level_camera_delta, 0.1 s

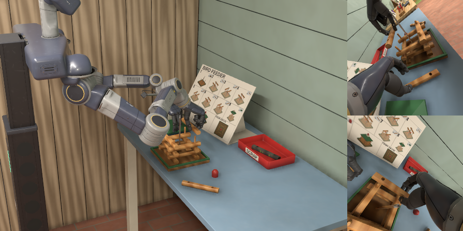R 96 869 1863, 0 100 0, 91 0 42, 17, tips 15 31 124, 24 63 125, 6 62 126, -10 43 56, -22 42 51. L 0 953 2032, 6 99 -8, -66 10 74, 37, tips 15 -20 124, 24 -72 125, 7 -73 125, -10 -40 66, -22 -39 59. Base. Camera 1021, 0 40 92, 100 -1 0

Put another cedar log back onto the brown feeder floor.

R497509501500501500485t501521493i498491497m499488495r500500500l501499501 L500521503500506500500t500500500i500500500m500500500r500500500l500500499 B500500500
